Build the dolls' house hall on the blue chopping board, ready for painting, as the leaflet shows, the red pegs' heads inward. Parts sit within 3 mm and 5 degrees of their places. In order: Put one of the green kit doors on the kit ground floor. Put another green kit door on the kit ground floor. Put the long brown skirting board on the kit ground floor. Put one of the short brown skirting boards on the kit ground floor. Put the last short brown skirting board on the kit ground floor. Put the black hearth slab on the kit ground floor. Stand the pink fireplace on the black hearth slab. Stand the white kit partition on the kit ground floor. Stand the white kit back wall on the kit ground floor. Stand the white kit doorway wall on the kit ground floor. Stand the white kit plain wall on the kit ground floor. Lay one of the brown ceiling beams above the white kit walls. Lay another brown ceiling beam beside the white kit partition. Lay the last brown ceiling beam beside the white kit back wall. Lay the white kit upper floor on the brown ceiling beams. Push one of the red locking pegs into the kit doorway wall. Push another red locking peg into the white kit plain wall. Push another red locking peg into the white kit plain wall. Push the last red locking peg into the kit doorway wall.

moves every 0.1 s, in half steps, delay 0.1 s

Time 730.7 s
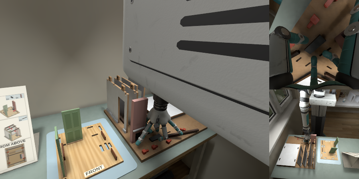C521 R530610380500600499466501594046t500468635i611464631m518524633r482524633l387463629e534446365

Rt500497501i502499498m500499500r501500500l500501500
Rt500500497m501502501r499502501l499500499
R500502500t500501497i502500498m500500501r500501500l499500499
R498512502t500499499i501500499m501502501r499502501l498499497
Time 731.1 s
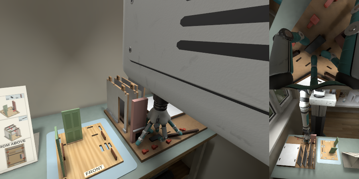C521 R530610380500600499466501594041t500470633i612463630m516522632r484522632l390464632e534447365

R496520501500502500500t500501500
R498524500i503499497l496499496
R500520500l498499498
hold
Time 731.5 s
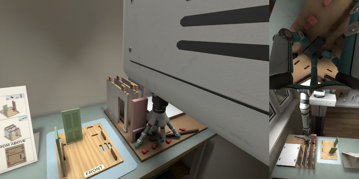C521 R529614380500600499467501594042t500471633i611464631m517523633r483523633l391465632e533451365

Ri502499498l498499498
R502502498l496499496
Ri501500499
Rt500503500m498498500r501498500
R500500498t500505500m497497500r502496500
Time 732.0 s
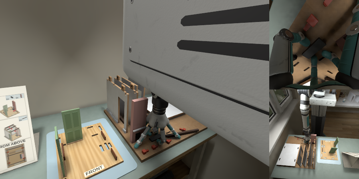C521 R529615380500600500467501594041t500471632i613463629m517523632r484523632l391465632e533451365

Rt500505500m497497500
R502498498t500504500m498497500r503497500
Rt500504501m498496501r503497501
Rt500504500m498496500r503497500
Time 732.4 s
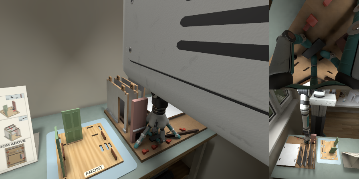C521 R529615381500600499467501594032t500477632i613464629m514520632r486519632l391465632e533451365

Rt500498500m497496500r499500500
R500500498m497496500
hold
Rm497496500
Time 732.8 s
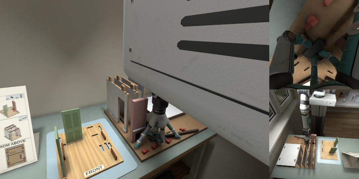C521 R529615380500600499466501594028t500476633i613464629m511515632r487519632l391465632e533451365

Rm497496500
Rm499498500
Rt500503498i499500501m499499498r501499499l497499497
Rt500505497i495501504m498498497r503497498l500500499
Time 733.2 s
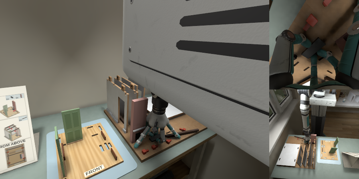C521 R529614381500600500466501594026t500476632i613464629m509513633r486519632l391465632e533451365

R502498498t500507496i494502505m497496496r504495497l503501503
Rt500505497i494502505l505502504
Rt500505498i494502505m497494496l506502504
Ri494502505r500496498l506502505
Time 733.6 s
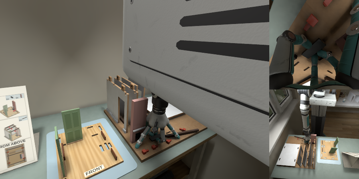C521 R529614381500600499466501594024t500478632i607465634m509514632r489518631l394466635e533451365

Ri494502505l506502505
Ri494502505l506502504
hold
Ri503499497l497499497
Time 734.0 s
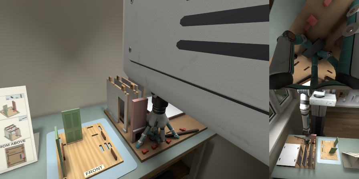C521 R529614381500600499466501594024t500478632i605466636m509514632r489518631l396466637e533451365

Rt500505497i502499498l498499498
hold
Ri502499498l498499498
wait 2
Ri502500498l497500498
hold
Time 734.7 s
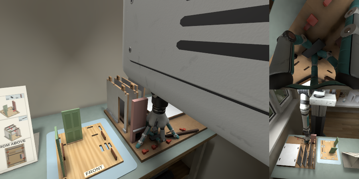C521 R529614381501600499466501594024t500478632i605466636m509514632r489518631l396466637e533451365

hold
Rl498499498
Ri502499498l498499498
hold
